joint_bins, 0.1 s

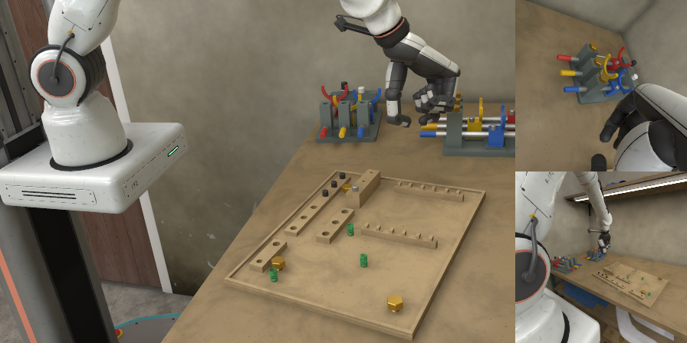R joints -15 31 93 8 33 -52, 689 208 113, -4 -20 -98, 72 68 -17, 9, tips 24 45 154, 25 89 157, 9 62 105, -14 58 94, -31 55 85. Torso joints 546. Base. Camera 798 -847 541, -36 83 -42, 93 34 -13

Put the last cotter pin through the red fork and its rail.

137 123 139 152 130 91 17 128 128 128 128 128 128 128 128 128 128 128 128 128 128 128 128 128 128 128
